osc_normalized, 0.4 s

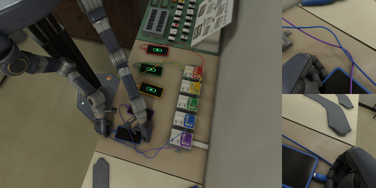R 467 -159 -3, 30 13 -94, 40 -92 0, 0, tips 16 40 106, 19 53 109, 7 45 62, -10 43 56, -22 42 51. L 613 -76 2, -14 -43 -89, -99 -2 17, 25, tips 20 -18 106, 17 -72 108, 6 -44 74, -10 -40 66, -21 -39 59. Base. Camera 708 -115 920, -26 25 -93, 75 66 -4

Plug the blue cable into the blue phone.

[-0.001, 0.019, -0.003, 0.000, 0.000, 0.000, 1.00, 0.000, 0.000, 0.000, 0.000, 0.000, 0.000, 0.000, 0.000, 0.000, 0.000, 0.000, 0.000, 0.000, 0.000, 0.000, -0.005, 0.001, -0.005, 0.000, 0.000, 0.000, 0.44, 0.000, 0.000, 0.000, -0.001, 0.004, -0.006, 0.000, 0.000, 0.000, 0.000, 0.000, 0.000, 0.000, 0.000, 0.000, 0.000, 0.000, 0.000]
